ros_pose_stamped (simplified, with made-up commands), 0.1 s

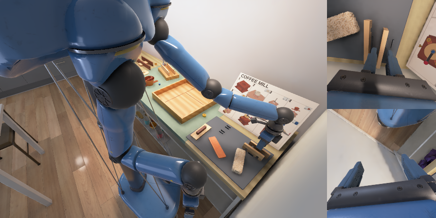R 269 -283 100, 0 0 -100, 0 100 0, 94. L 648 39 67, 0 0 -100, 74 68 0, 25. Base. Camera 228 -481 753, -14 73 -67, 99 15 -4
right_pose: {position: {x: 0.2689, y: -0.2830, z: 0.1004}, orientation: {x: 0.000, y: -1.000, z: 0.000, w: 0.000}}
right_gripper: {position: 0.0940}
left_pose: {position: {x: 0.6479, y: 0.0387, z: 0.0673}, orientation: {x: -0.403, y: -0.915, z: -0.001, w: 0.002}}
left_gripper: {position: 0.0254}
base: {forward: 0.0000, left: 0.0000, turn_left: 0.000}

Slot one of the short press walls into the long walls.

right_pose: {position: {x: 0.2687, y: -0.2827, z: 0.1005}, orientation: {x: 0.000, y: -1.000, z: 0.000, w: 0.000}}
left_pose: {position: {x: 0.6466, y: 0.0389, z: 0.0499}, orientation: {x: -0.403, y: -0.915, z: 0.000, w: 0.000}}
base: {forward: -0.0001, left: 0.0002, turn_left: 0.000}
